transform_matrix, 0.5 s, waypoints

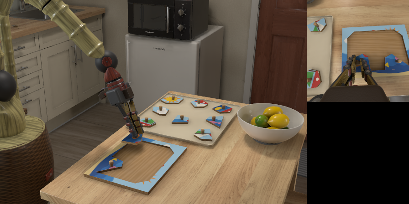R 568 1 73, 40 -12 -91, -27 -96 0, 13. Base. Camera 903 -1303 743, -19 91 -38, 98 20 0
matrix: 0.874 -0.271 0.403 0.568 -0.244 -0.963 -0.117 0.001 0.419 0.004 -0.908 0.073; gripper: 0.013
base: 0.000 0.000 0.000

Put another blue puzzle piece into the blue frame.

matrix: 0.875 -0.271 0.402 0.568 -0.243 -0.963 -0.118 0.001 0.419 0.006 -0.908 0.062; gripper: 0.000
